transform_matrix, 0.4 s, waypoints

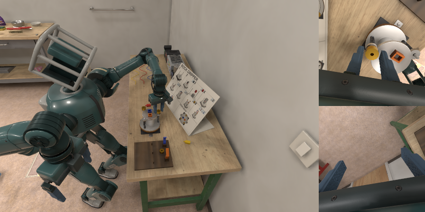R 317 -361 333, 0 0 -100, 0 100 0, 110. L 408 190 139, 0 0 -100, -73 -69 1, 32. Base. Camera 606 -522 820, -20 73 -66, 96 29 3
right matrix: -1.000 0.000 0.000 0.317 0.000 1.000 -0.001 -0.361 0.000 -0.001 -1.000 0.333; gripper: 0.110
left matrix: 0.687 -0.727 -0.003 0.408 -0.727 -0.687 -0.004 0.190 0.001 0.005 -1.000 0.139; gripper: 0.032
base: 0.000 0.000 0.000

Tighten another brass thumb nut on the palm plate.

left matrix: 0.984 0.180 -0.005 0.408 0.180 -0.984 -0.002 0.190 -0.005 0.001 -1.000 0.139
